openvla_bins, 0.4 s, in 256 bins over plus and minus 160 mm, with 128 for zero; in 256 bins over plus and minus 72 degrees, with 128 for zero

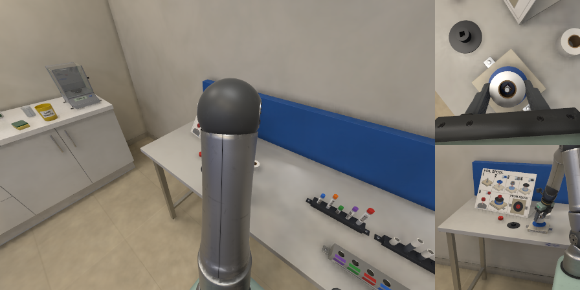R 77 137 797, -9 51 85, 97 -15 19, 57. Base. Camera 667, 0 -79 -61

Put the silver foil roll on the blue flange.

128 133 132 128 128 128 110 128 128 128
